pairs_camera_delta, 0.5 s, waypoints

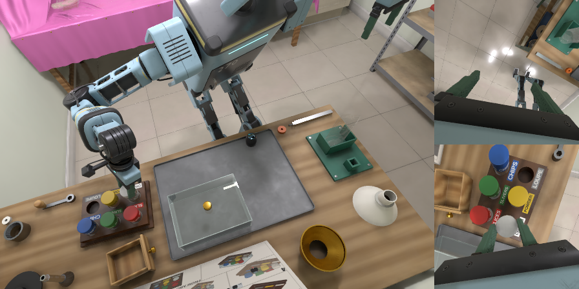R -285 139 726, -16 72 68, -72 -56 41, 44. L 535 -389 769, 8 53 85, -83 50 -24, 110. Base. Camera 769, -8 -53 -85

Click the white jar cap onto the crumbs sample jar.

R: position x=+1 y=+8 z=+14 grip=-13 | L: position x=+0 y=+0 z=+0
